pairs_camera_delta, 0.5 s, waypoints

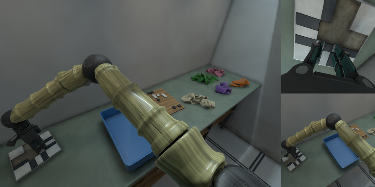R -589 301 703, 0 80 60, -76 -39 52, 36. Base. Camera 706, 0 -80 -60

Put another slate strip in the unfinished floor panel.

position x=+30 y=-51 z=-23 rotation rx=+0.1 ry=-1.4 rz=-0.9
